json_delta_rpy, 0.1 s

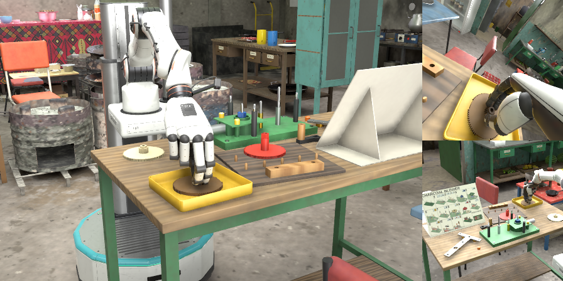R 897 -52 11, -1 -1 -100, 100 -6 -1, 19, tips 21 45 176, 34 84 178, 9 86 177, -14 61 79, -31 59 73. Base. Camera 1936 -417 440, -89 34 -29, 36 93 -1

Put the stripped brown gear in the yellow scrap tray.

{"arm": {"position": {"x": -1.2, "y": 0.5, "z": 9.3}, "grip": 0.20, "thumb": {"thumb_x": 0.0, "thumb_y": -3.3, "thumb_z": 0.0}, "index": {"index_x": -0.2, "index_y": 6.3, "index_z": 0.1}, "middle": {"middle_x": 0.0, "middle_y": 5.2, "middle_z": 0.1}, "ring": {"ring_x": 0.6, "ring_y": -0.9, "ring_z": 2.6}, "little": {"little_x": -1.1, "little_y": -0.4, "little_z": 1.2}}}
